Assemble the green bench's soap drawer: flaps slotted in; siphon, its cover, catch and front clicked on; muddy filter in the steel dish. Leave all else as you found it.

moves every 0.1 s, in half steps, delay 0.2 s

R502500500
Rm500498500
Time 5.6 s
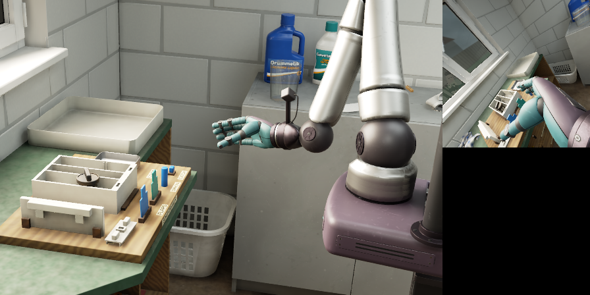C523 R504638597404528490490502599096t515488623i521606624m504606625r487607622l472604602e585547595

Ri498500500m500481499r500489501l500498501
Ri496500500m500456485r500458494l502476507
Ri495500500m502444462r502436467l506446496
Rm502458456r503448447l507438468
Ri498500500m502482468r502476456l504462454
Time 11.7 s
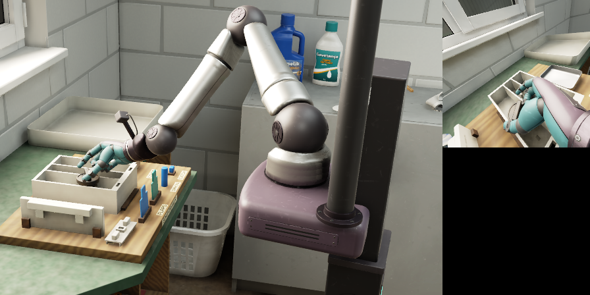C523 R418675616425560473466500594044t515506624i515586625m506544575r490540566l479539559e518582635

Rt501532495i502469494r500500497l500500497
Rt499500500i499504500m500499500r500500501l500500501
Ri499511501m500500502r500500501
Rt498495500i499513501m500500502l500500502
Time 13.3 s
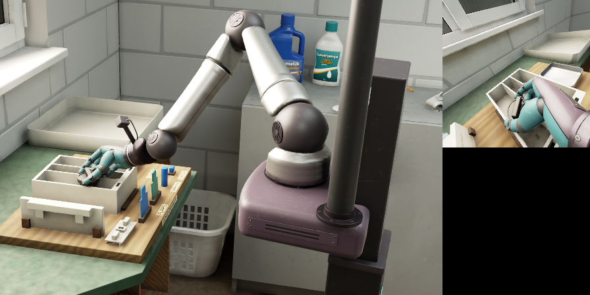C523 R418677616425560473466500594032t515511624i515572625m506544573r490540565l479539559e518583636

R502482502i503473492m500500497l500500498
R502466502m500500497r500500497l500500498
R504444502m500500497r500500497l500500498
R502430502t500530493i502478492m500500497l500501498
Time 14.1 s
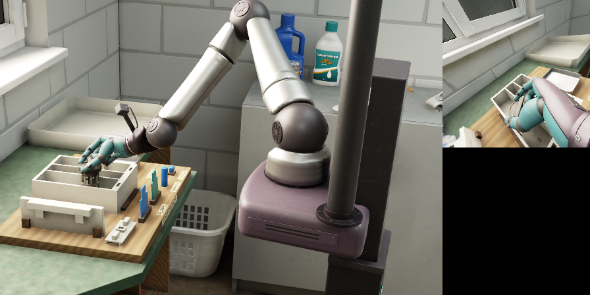C523 R418667615425560473466500594026t516514625i515566624m506545566r490540559l478541553e521574632

R509450612500474500500m500500498r500501499
R512470636500468500500t500524494i503480493
R513488650500466500500t501516496i502491497r500501499
R515498658500466500500t499486505i497520507m500499508r500499507l501498506
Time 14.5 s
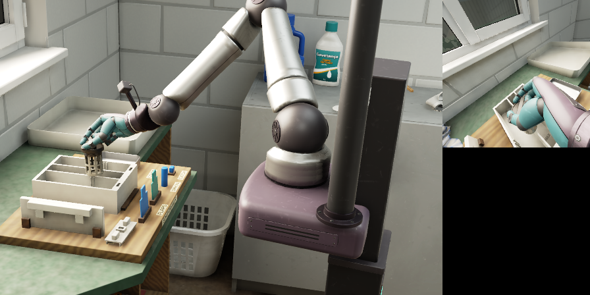C523 R419656624427560467460500592001t516533621i517553620m507545563r490541557l478541552e531567630

R515504656500468500500t499486504
R514506618500476500500
hold
R507502526i500501500m500500502r500500502l500500502
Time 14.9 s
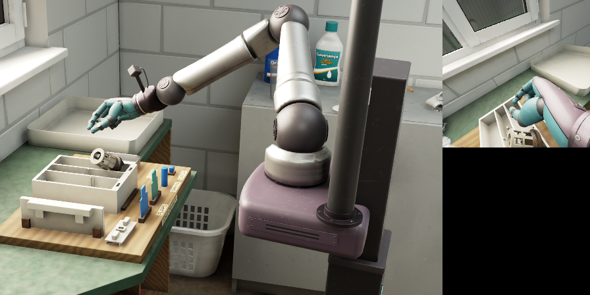C523 R420655646434560455444501583008t515531623i516563625m507544569r490540562l479540556e547581640

hold
Rm500500502r500500502
Rm500500502l500500501
Rt500498500i500502500
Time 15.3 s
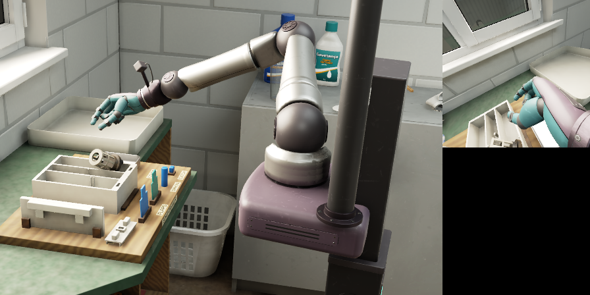C523 R421656655437560451439501579016t515525624i515569626m507544572r490540565l479539559e551590643

R504500492504498496500t500486500i500514500
R508504484510496492500t500484500i500516500
R511510474516494484500
R515516464523490475500
R519520455529488471500
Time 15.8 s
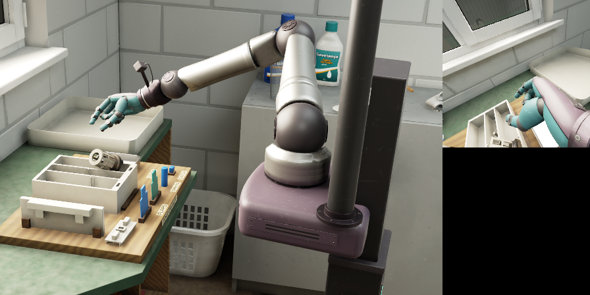C523 R422656654438561451438501579032t515515624i515580626m507544574r490541566l479539559e550588643

R521522451533488467500t500499500
R522526449533488467500
R521526451533488465500
R521526451533486465500
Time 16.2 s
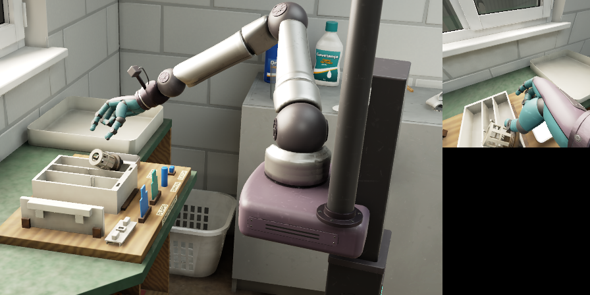C523 R424660649450575457434499575040t515509624i515585626m507544574r490541566l479539559e543575637

R519526453533486467500
R519524459529488471500
R515522468525490475500
R511518476521492479500
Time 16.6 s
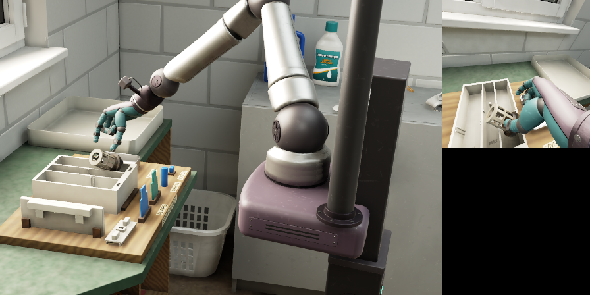C523 R428666641470591470428499569041t515508624i515585626m507544574r490541566l479539559e525558620

R508514484516494484500
hold
R504506496506498494500
hold
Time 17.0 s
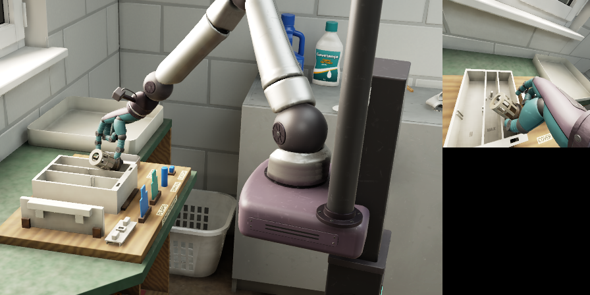C523 R430669638480596478425500566041t515508624i515585626m507544574r490541566l479539559e518554612

R502500498502500500500
hold
hold
R502508500t500502500i500499500
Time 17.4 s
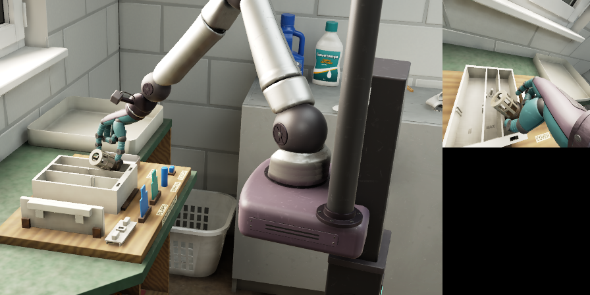C523 R430670637483597481425500566041t515508624i515585626m507544574r490541566l479539559e515553610

R502518502t500505500i500497500
R504528502t501514499i501488499m500500498r500500498l500500498
R502530500t500505500i500496500m499500500r499500500l501500500
R502528500t500497500i500502500r500500501
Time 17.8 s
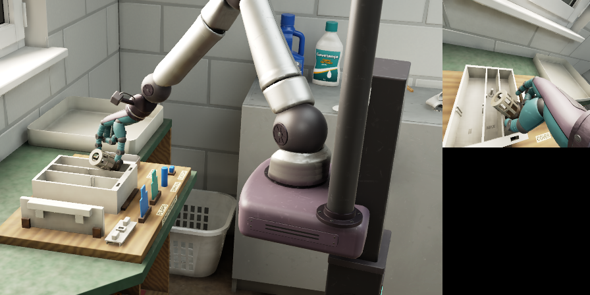C523 R430671637483597481425500566039t515510624i515584626m507544574r490541566l479539559e515554610

R502520500m500500502l500500501
hold
hold
Rt500499500
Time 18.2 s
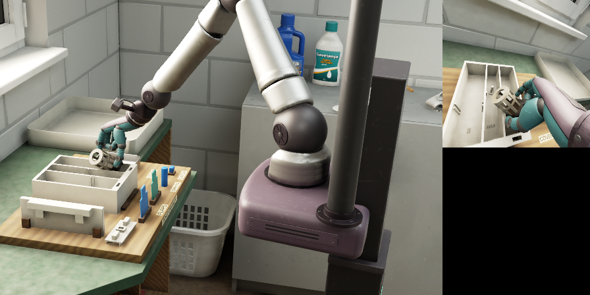C523 R430675638483597481425500566035t515513624i515582626m506544574r490540566l479539559e513556612

R502500498
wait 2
Rt500512500i500489500
Ri500488500
Rt500512500i500488500
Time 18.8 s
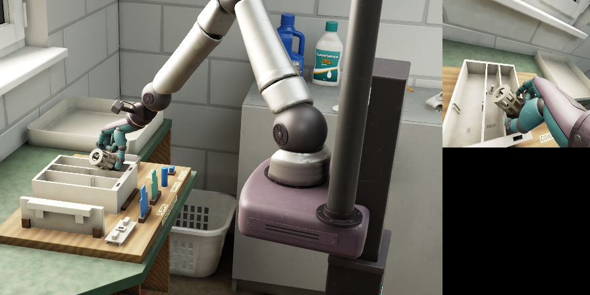C523 R431676638483597481425500566038t515510624i515583626m506544575r490541566l478539560e512557612

Rt500499500i500498500
Rt501509498i501488497m500500498r500500499l501500499
Rt502520495i503478494m500500497r500500497l501500497
Rt502529492i503472491m500500497
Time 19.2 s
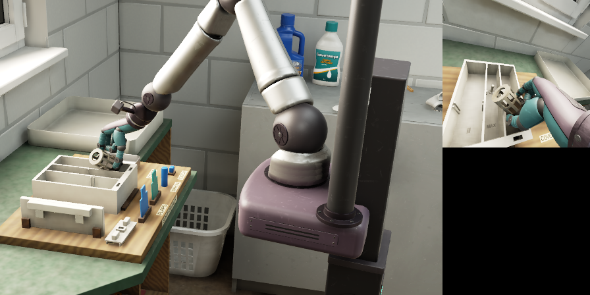C523 R431676638483597481425500566026t515518625i515575626m506544575r490541566l478539560e512557612

Rm500500497r500500497
Rt502529492i503472491m500500497r500500497l500500498
Ri505472491m500500497l500500498
Rm500500497r500500497l500500498
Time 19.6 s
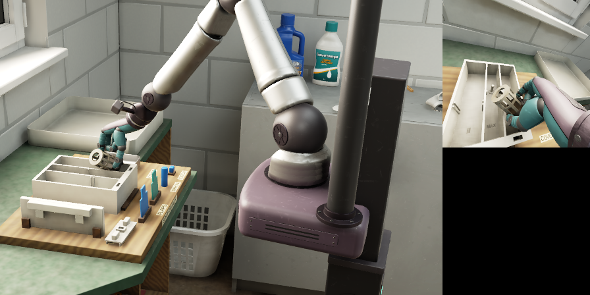C523 R431676637483597481425500566024t515519624i514572625m507544571r490540563l479539557e512557612

Rm500500497r500500497l501501498
hold
Rm500500497r500501497l500501498
hold
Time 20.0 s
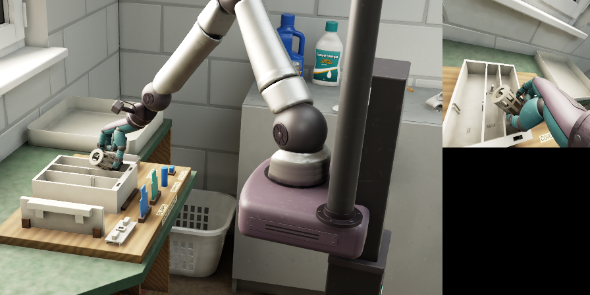C523 R431676638483597481425500566024t515519624i516572625m507544567r491540560l479540554e512557612

R502492500
R502478500m500501498r499501499l500501499
R502462500
R502446498
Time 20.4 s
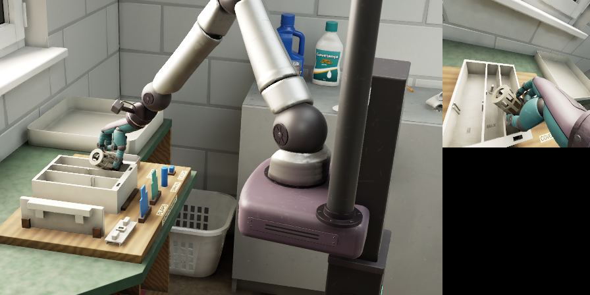C523 R431676638483597481425500566024t515519624i516572625m507544564r491541557l479541552e512557612

R502440508504504494500t503529492r500501499l500500499
R499440526512510484500
R495452548519518475500
R494468568523522469500
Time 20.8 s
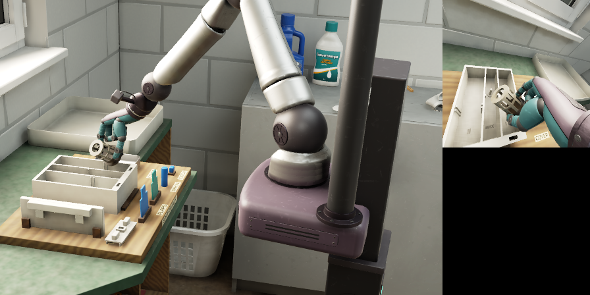C523 R431668638484597482425500567024t515519624i516572625m507545563r490542556l478542551e515553609

R494484582527526465500
R495496590529526463500
R495508592529528463500
R493520590531526463500
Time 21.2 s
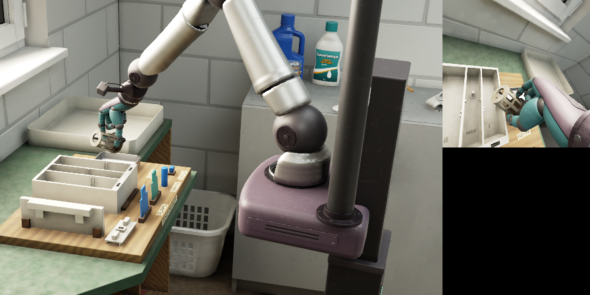C523 R431664651501600495435504576024t515519624i516572625m507545563r490543556l478541551e500552592

R493532586531526463500
R494546578531526463500
R494556562529524465500t504529492e401612473
R495560544525522469500
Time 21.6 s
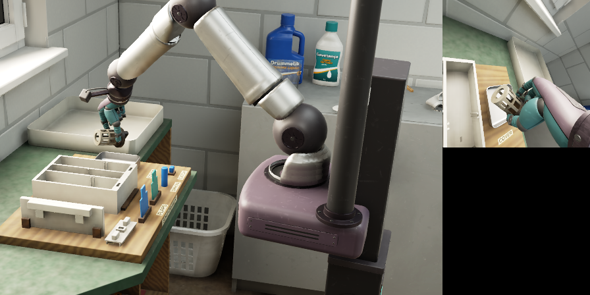C523 R430668663518598507446504584024t515519624i516572625m507545563r490543556l478541551e487560586

R497554526521518475500
R498544514515514482500
R500530506510508488500
R500518502506504492500
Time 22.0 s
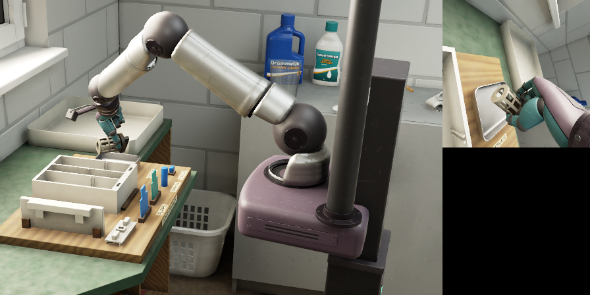C523 R430676671535592516456501590024t516519624i516572625m507545563r490543556l478541551e474576582

hold
R502502500
hold
hold
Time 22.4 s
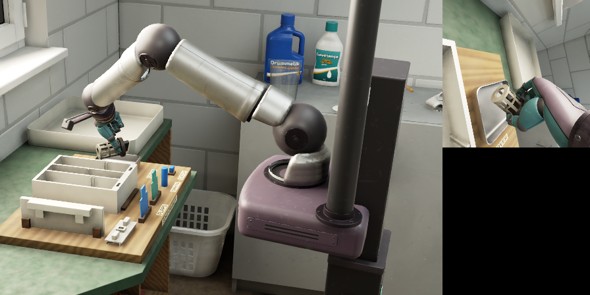C523 R430679671540590518459500591024t516519624i516572625m507545563r490543556l478541551e470582580

R510512502492504494500
R516526504484506488500
R516536504484506488500
R510540502
R506534500
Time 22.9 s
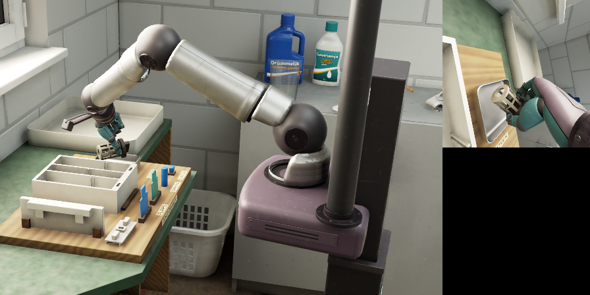C523 R431681671542589515460504592024t516519624i516572625m507545563r490543556l478541551e470583582

R502526500
R502516500
hold
R502502500
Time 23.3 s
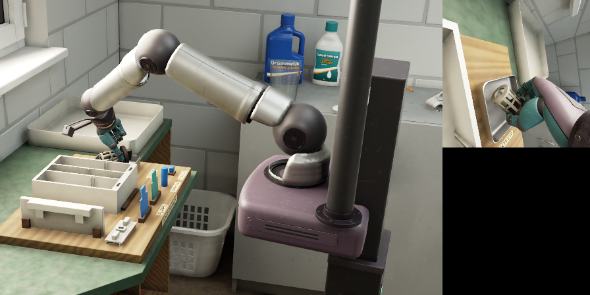C523 R432686671545589510462509592024t516519624i516572625m507545563r490543556l478541551e469586586

R502500500
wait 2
Rt502515497i501485497
R502492500t501500500i500499500
R502478500t500498500i500502500
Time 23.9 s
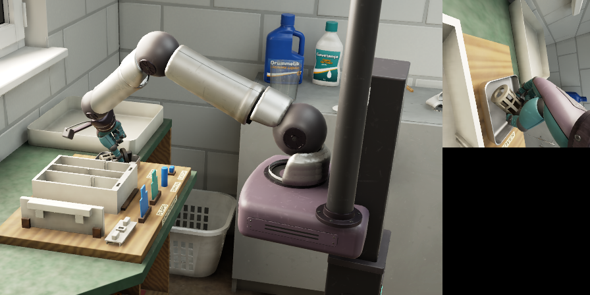C523 R432688671545589510462509592024t516519624i516572625m507545563r490543556l478541551e469587586

R502460500t499496500i500504500
R502450500t499492500i500509500m500499503r500499502l500499501
R502448498t499492500i500509500m500500506r500497503l501497503
R502462498t499496500i499505500m500500506r500498506l501498505
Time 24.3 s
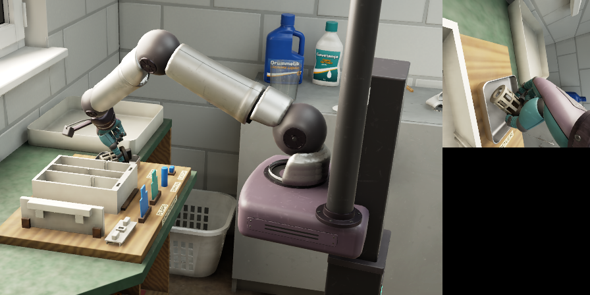C523 R432685671545589510462509592029t516516624i516575626m507545563r490543556l478541551e470586586

Rm500500506r500499504
Rt500501500m500499505r500500503
Rm500499504r500500502l500501503
Rm500500503r500500502l500500504
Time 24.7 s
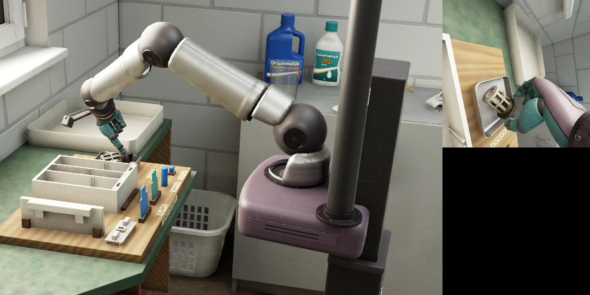C523 R432679671545589510462509592039t515510624i515583626m507544569r490540561l479539555e471582585

Rr500500502l500500503
R504496500498500502500t500506500i500495500r500500503
R504486500494496506500t500512500i500489500
R508474498488492512500i500488500
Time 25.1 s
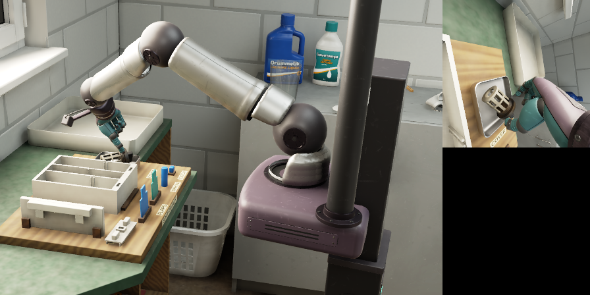C523 R432679671545589510462509592038t515510624i515583626m507544574r490540564l478539559e471582585

R516458490481486519500t500510500i500489500
R523448479473482527500t500502500
R531448467469478531500t500503500
R539454455467476533500t500499500
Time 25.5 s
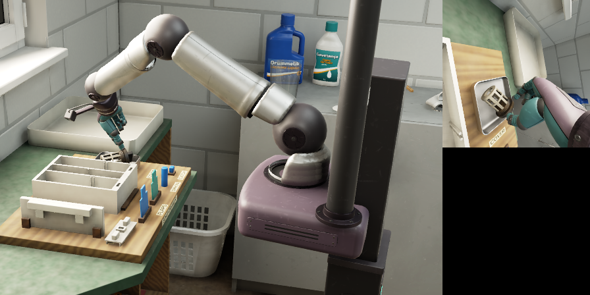C523 R432676671541591507458512590020t515522624i515571626m507544574r490540566l478539559e475576587

R542464447467474535500t500507499i501492498m500500499r500500499
R546474443467474535500t500503500i500500499m499500500r500500501
R548482441467474535500i500501500
R548488441467474535500i499504501m500500501r500500501
